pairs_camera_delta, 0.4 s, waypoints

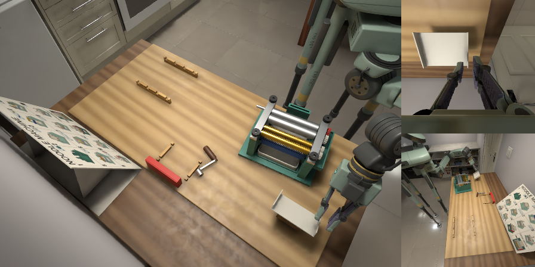R 305 203 639, -26 81 53, 80 49 -36, 20. Base. Camera 795, -3 -55 -83

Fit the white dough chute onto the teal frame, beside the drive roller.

position x=+1 y=+24 z=+37 rotation rx=+0.3 ry=+0.3 rz=-0.2 | base forward=+0 left=+0 turn_left=+0.0
